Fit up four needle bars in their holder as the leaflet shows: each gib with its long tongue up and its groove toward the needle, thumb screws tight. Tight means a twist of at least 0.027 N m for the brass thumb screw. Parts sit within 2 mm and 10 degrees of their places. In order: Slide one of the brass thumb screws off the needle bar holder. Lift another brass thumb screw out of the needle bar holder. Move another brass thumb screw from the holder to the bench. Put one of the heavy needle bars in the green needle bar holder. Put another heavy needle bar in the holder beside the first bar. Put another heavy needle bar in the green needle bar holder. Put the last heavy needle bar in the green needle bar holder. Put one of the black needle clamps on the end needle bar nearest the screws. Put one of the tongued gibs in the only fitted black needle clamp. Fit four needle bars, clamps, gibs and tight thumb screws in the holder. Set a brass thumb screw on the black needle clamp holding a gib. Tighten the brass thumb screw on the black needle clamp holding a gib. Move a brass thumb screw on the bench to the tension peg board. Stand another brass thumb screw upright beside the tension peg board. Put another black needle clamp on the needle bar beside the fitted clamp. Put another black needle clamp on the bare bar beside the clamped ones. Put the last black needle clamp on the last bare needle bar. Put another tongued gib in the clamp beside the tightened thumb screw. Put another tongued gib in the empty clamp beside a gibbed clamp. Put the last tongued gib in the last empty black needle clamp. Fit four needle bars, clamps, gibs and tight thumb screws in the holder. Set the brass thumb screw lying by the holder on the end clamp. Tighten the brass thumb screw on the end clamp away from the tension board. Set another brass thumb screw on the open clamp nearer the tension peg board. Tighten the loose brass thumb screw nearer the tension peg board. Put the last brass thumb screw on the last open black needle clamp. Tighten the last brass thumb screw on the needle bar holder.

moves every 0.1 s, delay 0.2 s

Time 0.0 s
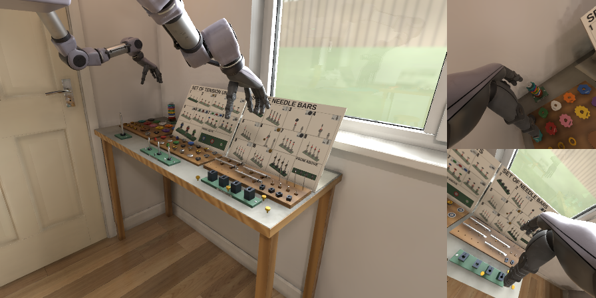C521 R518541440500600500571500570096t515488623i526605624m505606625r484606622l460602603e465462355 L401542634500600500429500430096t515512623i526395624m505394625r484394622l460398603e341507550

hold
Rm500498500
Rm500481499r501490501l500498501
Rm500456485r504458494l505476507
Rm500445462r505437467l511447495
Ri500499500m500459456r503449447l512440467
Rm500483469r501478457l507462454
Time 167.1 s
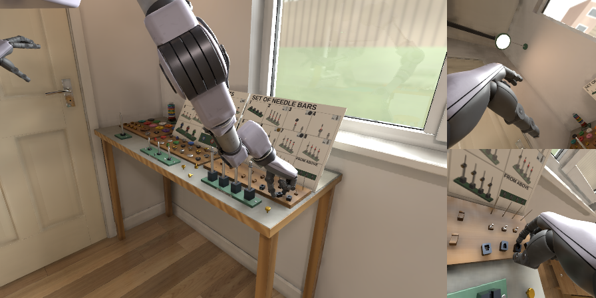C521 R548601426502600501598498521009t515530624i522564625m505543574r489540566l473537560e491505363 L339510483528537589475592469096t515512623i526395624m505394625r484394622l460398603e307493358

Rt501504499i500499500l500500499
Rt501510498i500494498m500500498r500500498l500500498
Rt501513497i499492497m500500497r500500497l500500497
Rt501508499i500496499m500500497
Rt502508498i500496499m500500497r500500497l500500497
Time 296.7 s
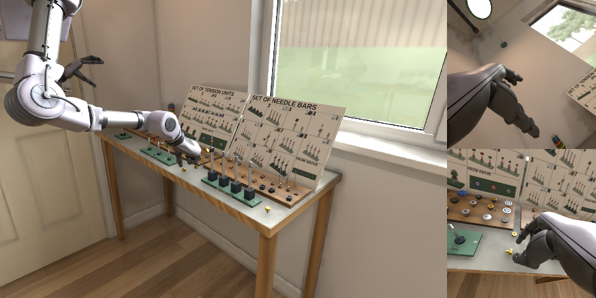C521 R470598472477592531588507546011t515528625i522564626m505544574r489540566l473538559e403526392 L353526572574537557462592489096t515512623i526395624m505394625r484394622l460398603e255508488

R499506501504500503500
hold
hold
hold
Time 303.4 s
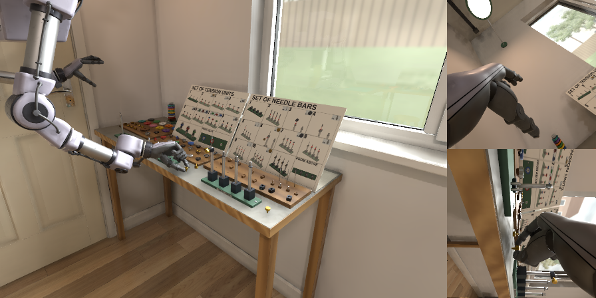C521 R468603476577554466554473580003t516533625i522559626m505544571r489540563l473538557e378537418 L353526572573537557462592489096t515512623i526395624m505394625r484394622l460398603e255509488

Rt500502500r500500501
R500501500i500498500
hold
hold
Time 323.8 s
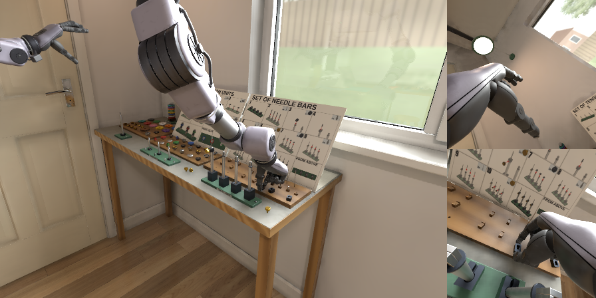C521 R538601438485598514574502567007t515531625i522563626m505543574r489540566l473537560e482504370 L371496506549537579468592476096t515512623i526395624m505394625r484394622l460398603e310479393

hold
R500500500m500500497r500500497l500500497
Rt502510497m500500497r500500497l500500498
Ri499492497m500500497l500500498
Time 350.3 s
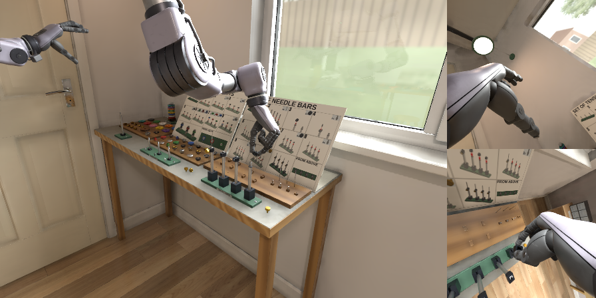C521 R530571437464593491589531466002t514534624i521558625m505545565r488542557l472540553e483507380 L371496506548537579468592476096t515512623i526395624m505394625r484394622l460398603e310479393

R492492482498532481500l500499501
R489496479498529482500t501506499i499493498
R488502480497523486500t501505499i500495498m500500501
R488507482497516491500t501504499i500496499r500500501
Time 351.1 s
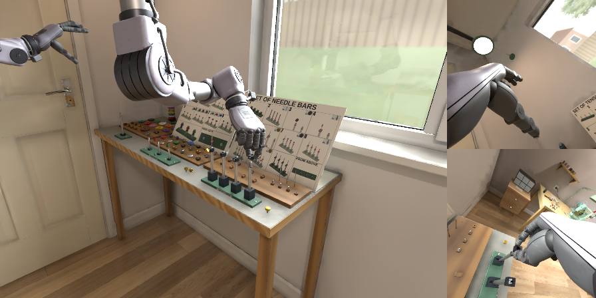C521 R525569425502600498550497414002t515534625i521558626m505544567r488542560l473539554e467510380 L371496506548537579468592476096t515512623i526395624m505394625r484394622l460398603e310479393

R500500500t501504499i500496499
Rt501508498i500492498m500500499r500500499l500500499
Rt501510498i499490497m500500497r500500497l500500498
Rt501509498i499491497
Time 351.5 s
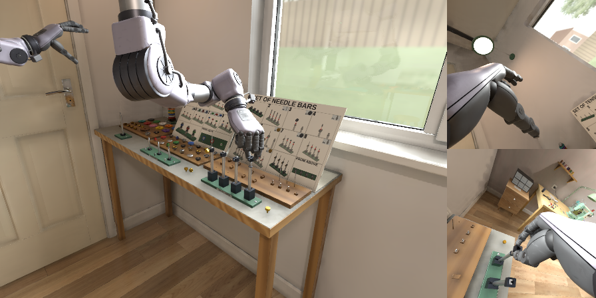C521 R524570424502600497550497413002t515534624i521558625m505544570r489540563l473538556e466511380 L371496506549537579468592476096t515512623i526395624m505394625r484394622l460398603e310479393

Rt501507498i499493497m500500497r500500497l500500498
R499501500499500500500t502505499i500496499r500501498l500501498
R498501501497500501500t502503499i500497499m500500499r500501500l500501499
R498501502497500501500i500497499m500500502r500501502l500500501
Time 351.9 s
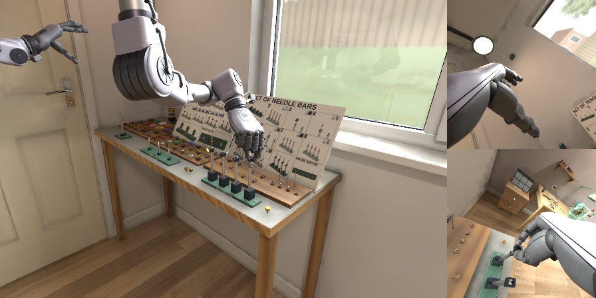C521 R524570424502600497550497413002t514534624i521558625m505544566r489540559l473538554e466511380 L371496506549537579468592476096t515512623i526395624m505394625r484394622l460398603e310479393

R500501502t501502499i500497499m500500503r500500503l500500502
R500502500499500500500i500498499m500500504r500499503l500500503
R500501500t500503499i500497499l500500502
Rt500505499i499495498m500500501
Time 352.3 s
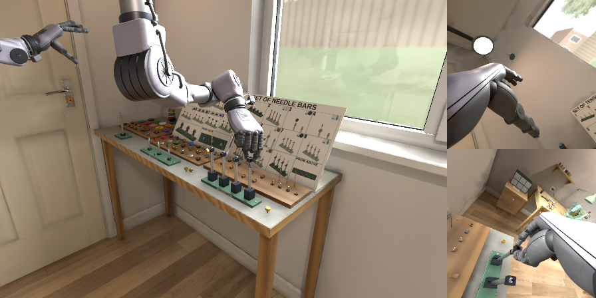C521 R524571424501600494550494413003t515533624i521558626m505544568r488541561l473539555e466511382 L371496506548537579468592476096t515512623i526395624m505394625r484394622l460398603e310479393

Rt500508498i499492497m500500498r500501498l500500499
Rt501509498i499491497m500500497r500500497l500500498
R500501500t502509498m500500497r500500497
Rm500500497r500501497l500501498
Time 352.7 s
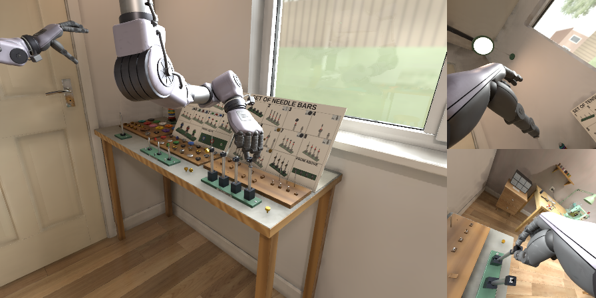C521 R524571425501600494550494413002t514534624i521558625m505544569r489541561l473539556e466511383 L371496506549537579468592476096t515512623i526395624m505394625r484394622l460398603e310479393

R500502499t503507498i500493498m500500497r500501498l500501498
R500502499t502506498i499494498m500501498
R500502500t502505499i500495498
Rt501503499i499496498m500500502r500500501l500500501
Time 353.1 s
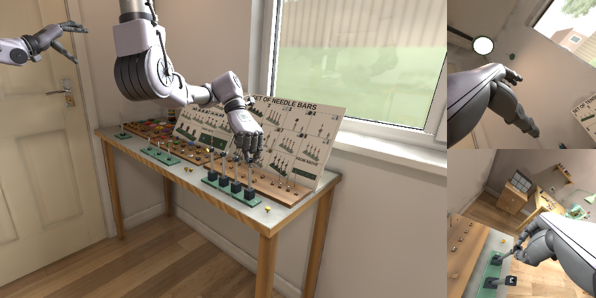C521 R524571424501600494550494413002t514534624i521558625m505544565r488542558l472539553e466511383 L371496506549537579468592476096t515512623i526395624m505394625r484394622l460398603e310479393

Rm500499503r500500502
Rt501505499l500499502
Rt502508498i500493498l500499501
R500501500t502511497i499490497m500501498r500500499l500500499
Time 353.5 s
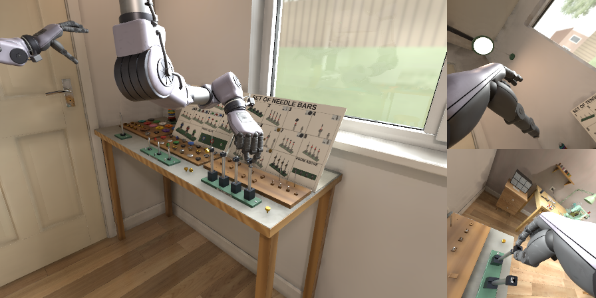C521 R524572424501600494550494413002t515533624i521558625m505544567r488542559l472539554e466511383 L371496506549537579468592476096t515512623i526395624m505394625r484394622l460398603e310479393

R500502500m500500497r500501498l500501498
R500504500t501509498i499491497m500500497r500501497
R500506500t502508498i499493497m500501498l500501498
R500506499t502506498i499494498m500501499
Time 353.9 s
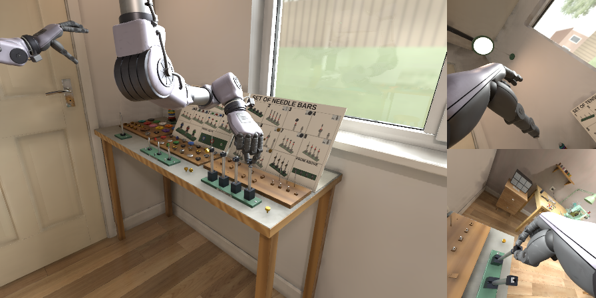C521 R524572425501600494550494413001t514534624i521557625m505544565r488542558l472539553e465511383 L371496506549537579468592476096t515512623i526395624m505394625r484394622l460398603e310479393

R500504500t502505499i499496499m500500501r500499501l500499500
R500503500t502504499m500499503r500499502l500499502
Rr500499503
Rt501503499i500496498m500500503l500500502
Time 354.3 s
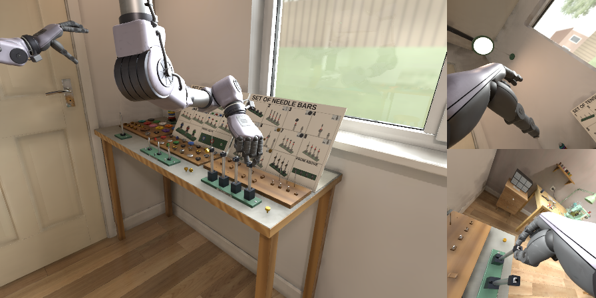C521 R524574424501600494550494413002t515534624i521558626m505544564r488542557l472539552e465512383 L371496506549537579468592476096t515512623i526395624m505394625r484394622l460398603e310479393

Ri500497499m500500503r500499503l500499502
Rt501502499i500498499m500500503l500499502
Rt500501500i500499500m500500501r500500501l500500501
Rt500500501i500499500m500500498r500501498l500501499
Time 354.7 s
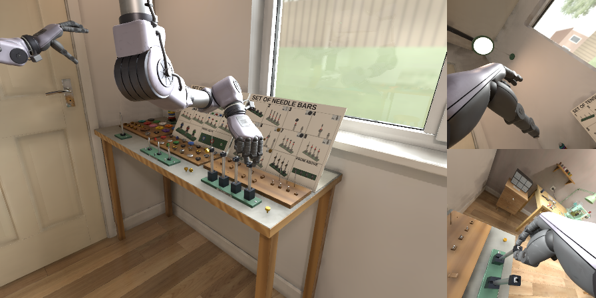C521 R524575424501600494550494413003t515533624i521558625m505544568r489541561l473538555e465512384 L371496506549537579468592476096t515512623i526395624m505394625r484394622l460398603e310479393

Rt500499500i500501500
hold
Ri500501500
Rt500499500i500501500
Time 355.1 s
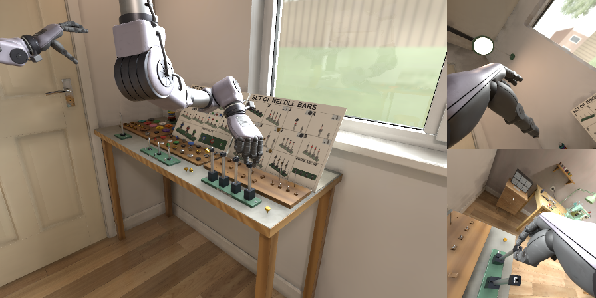C521 R524575424501600494550494413004t515532625i522559626m505544567r488542559l473539554e465512384 L371496506549537579468592476096t515512623i526395624m505394625r484394622l460398603e310479393

Rt500495500i500505500r500500501
Rt500496500m500500503r500499503l500499502
Rm500500505r500499505l500499504
Rm500500506r500499505
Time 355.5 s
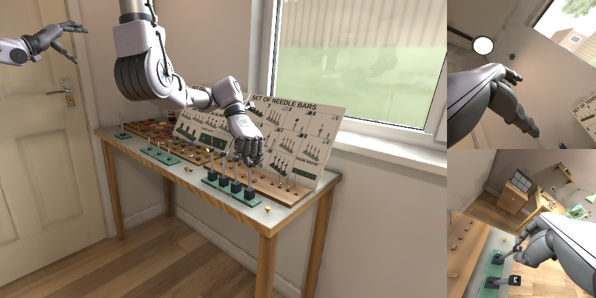C521 R524575424501600494550494413009t515529625i522562626m505544567r488542560l473539554e465512384 L371496506549537579468592476096t515512623i526395624m505394625r484394622l460398603e310479393

Rl500499503
hold
R500499500m500500501r500500501
R500498500l500500501
R500496500
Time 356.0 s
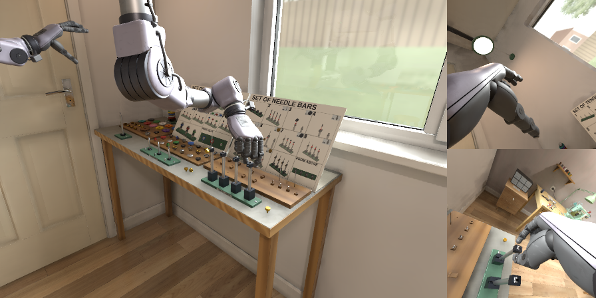C521 R524575424501600494550494413011t515528624i522565626m505544573r489540565l473537559e465512384 L371496506549537579468592476096t515512623i526395624m505394625r484394622l460398603e310479393

R500493500
R500492500
R500492500
R500493500
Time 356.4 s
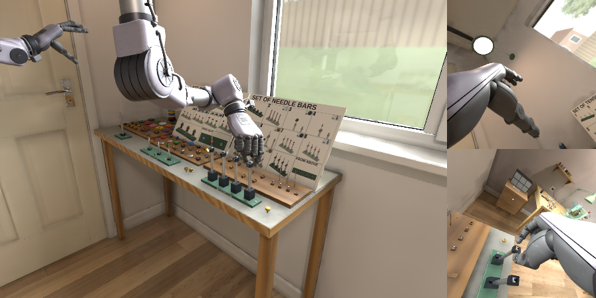C521 R524573424501600494550494413011t515528624i522565626m505544574r489540566l473537560e465511383 L371496506549537579468592476096t515512623i526395624m505394625r484394622l460398603e310479393

R500494500
hold
R500499500
hold
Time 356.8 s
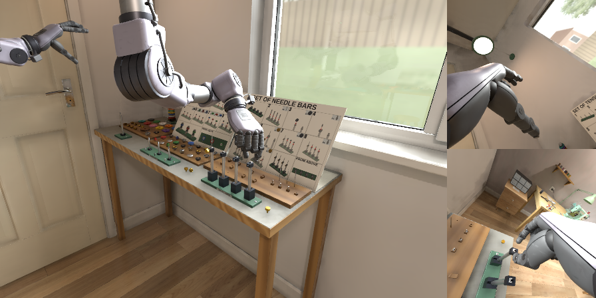C521 R524570424501600494550494413011t515528624i522565626m505544574r489540566l473537560e466511382 L371496506549537579468592476096t515512623i526395624m505394625r484394622l460398603e310479393

hold
R502499501500497500500t500504500i499497500
R504497503501492500500t500505500i499495500
R508497507501484500500t500505500
R512497511501477500500i500497499
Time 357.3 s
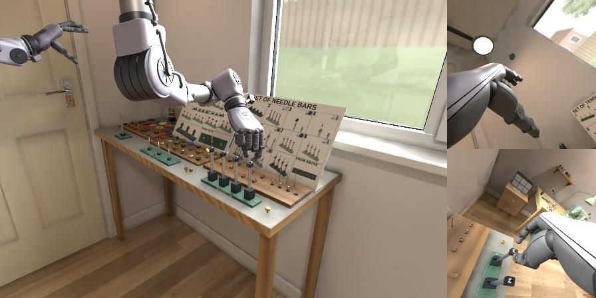C521 R524569425501600494552494415009t515530624i522563626m505544574r489540566l473537560e466511382 L371496506549537579468592476096t515512623i526395624m505394625r484394622l460398603e310479393

R517499516501471500500t501509497i499491497m500500499r500500499l500500499
R521502519502467499500t501500500i500499500m500500501r500500501l500500499
R524507522502464499500t501505499i500496499m500500499r500500499
R525512522502464499500t501508497i500493497m500500497r500500497l500500498
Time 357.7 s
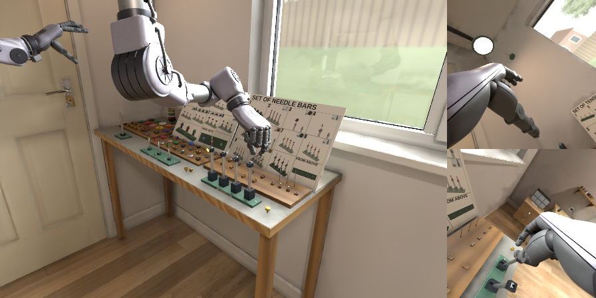C521 R530569430503600496578495438000t515537623i521555624m505544574r489540565l473538559e466510379 L371496506549537579468592476096t515512623i526395624m505394625r484394622l460398603e310479393

R524519522502464500500t499498501i500502501m500500501r500500501l500500501
R522526520502465500500t499498501i500502501m500500501r500500501l500500501
R519533517502468499500t500502500i500498500m500500499r500500499l500500499
R515537513503473499500t500497501i500503501m500500501r500500501l500500501
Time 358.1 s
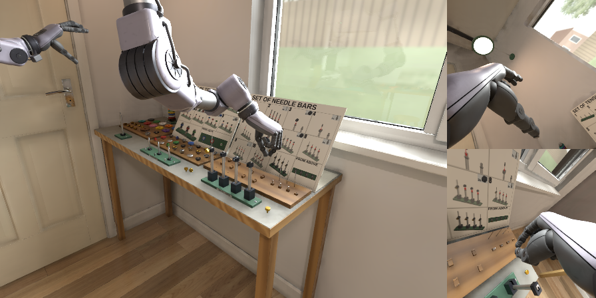C521 R541575439504600499599496485000t515539623i521555624m505543573r489540565l473537559e471509375 L371496506549537579468592476096t515512623i526395624m505394625r484394622l460398603e310479393

R510537509502479500500m500500501r500500501l500500501
R506532505502486500500
R502523503501493500500
R501515501
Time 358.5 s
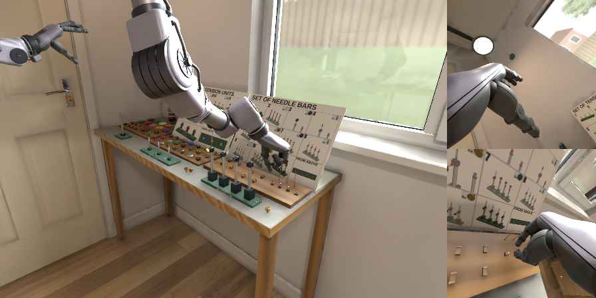C521 R546589444504600502598495520000t515536624i521558625m505544574r489540566l473537560e476508377 L371496506548537579468592476096t515512623i526395624m505394625r484394622l460398603e310479393

R500506500
hold
hold
hold
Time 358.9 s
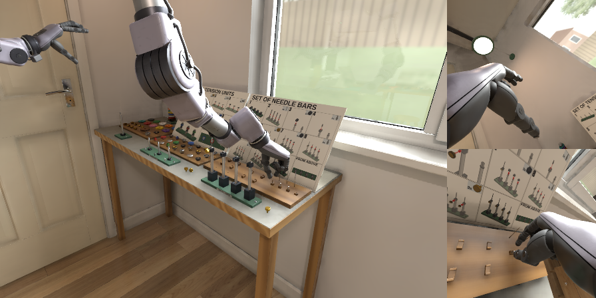C521 R547595445504600503597495524001t515535625i521558625m505544574r489540566l473538560e476509381 L371496506548537579468592476096t515512623i526395624m505394625r484394622l460398603e310479393

R501502500
R500504500
R500507500
R499508500
R500508500
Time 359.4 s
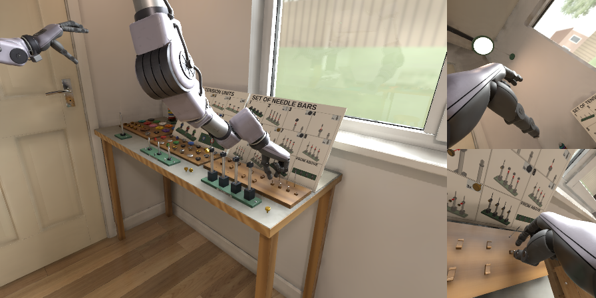C521 R547596444504600503597495524001t515535625i521558625m505544574r489540566l473538560e476509381 L371496506549537579468592476096t515512623i526395624m505394625r484394622l460398603e310479393

R500506500
R500504500
hold
R500501500
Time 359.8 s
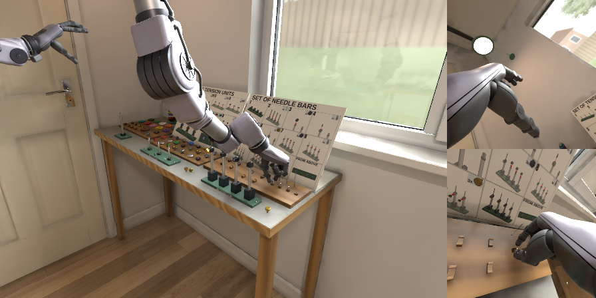C521 R547599444504600503597495524001t515535625i521558625m505544574r489540566l473538560e476510383 L371496506548537579468592476096t515512623i526395624m505394625r484394622l460398603e310479393

hold
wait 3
R499501500
hold
hold
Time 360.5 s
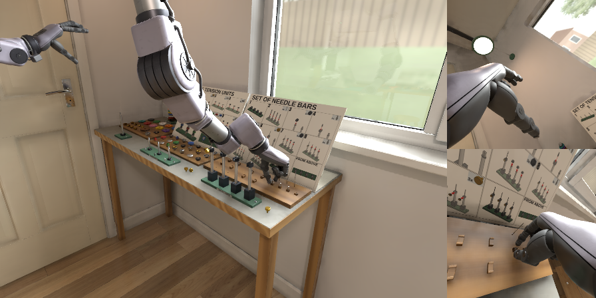C521 R547599444504600503597495524001t515535625i521558625m505544574r489540566l473538560e476510384 L371496506549537579468592476096t515512623i526395624m505394625r484394622l460398603e310479393

hold
Rt500503500i500499500
Rt500506500i500495500
hold
Rt500506500i500495500
Rt500502500i500496500
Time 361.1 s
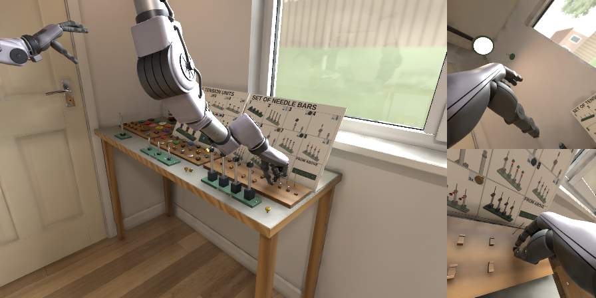C521 R546600445504600503597495524000t515538625i521556626m505544574r489540566l473538560e476510384 L371496506549537579468592476096t515512623i526395624m505394625r484394622l460398603e310479393

Rt501505498i500495498m500500499r500500499l500500499
Rm500500497r500500497l500500497
Rt501507498i500495498
Rm500500497r500500497
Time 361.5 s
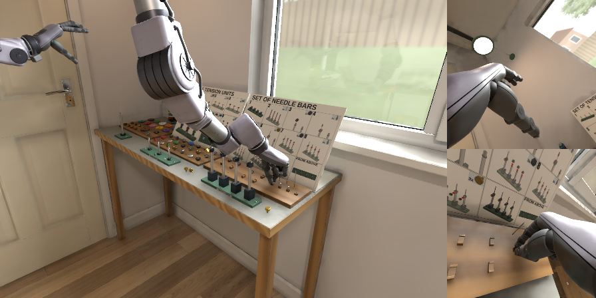C521 R546600445504600503597495524000t515541625i521553626m505544574r489540565l473538559e476510384 L371496506549537579468592476096t515512623i526395624m505394625r484394622l460398603e310479393

Rm500500497r500501498l500501498
R500498500t501505499r500501498
R500496500
R500494499
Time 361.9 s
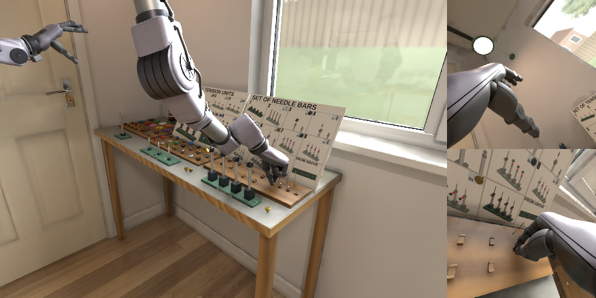C521 R546600445504600503597495524000t515542624i521553626m505544569r489541562l473538556e476510384 L371496506549537579468592476096t515512623i526395624m505394625r484394622l460398603e310479393

R500491500
R499484500
R497477500
R492467499
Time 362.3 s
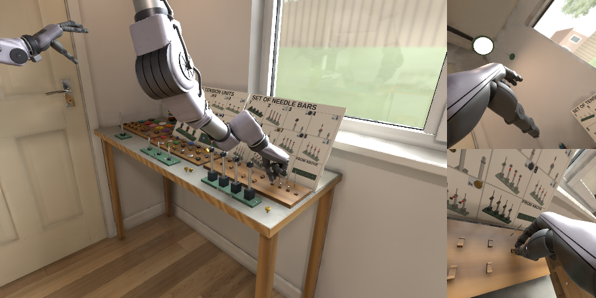C521 R546596444504600503597495524000t514542625i521553626m505544569r488541561l473538555e476510382 L371496506549537579468592476096t515512623i526395624m505394625r484394622l460398603e310479393

R485459499
R474456499
R463456499
R453463498
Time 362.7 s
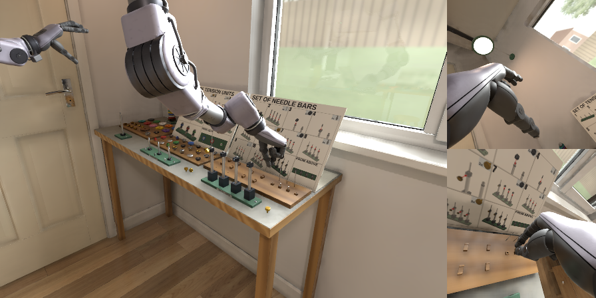C521 R542581444504600504597495524000t514542625i521553626m505544569r488541561l473538555e475507373 L371496506549537579468592476096t515512623i526395624m505394625r484394622l460398603e310479393

R447472498500500500500
R444482497
R446492497
R456501498
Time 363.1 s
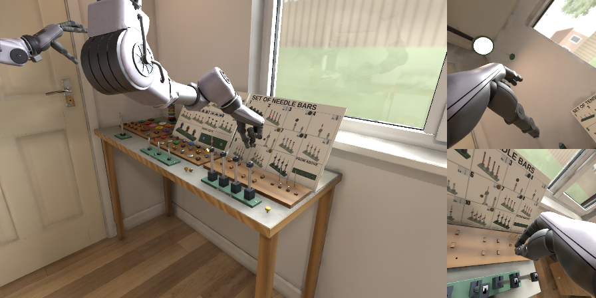C521 R522567444505600504597495524000t514542625i521553626m505544569r488541561l473538555e460505365 L371496506548537579468592476096t515512623i526395624m505394625r484394622l460398603e310479393

R466507500
R481509500500500500500
R491507500
hold
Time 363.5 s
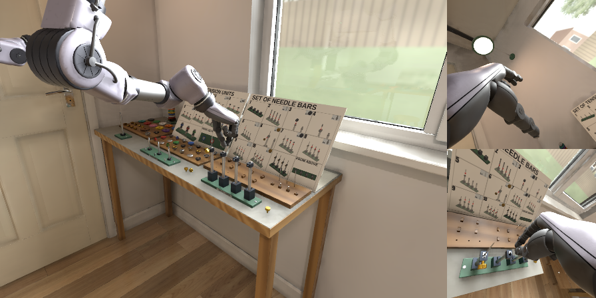C521 R505567443505600503597495524000t514542625i521553626m505544569r488541561l473538555e438504367 L371496506548537579468592476096t515512623i526395624m505394625r484394622l460398603e310479393

R500502500
R500501500
R500500500
hold
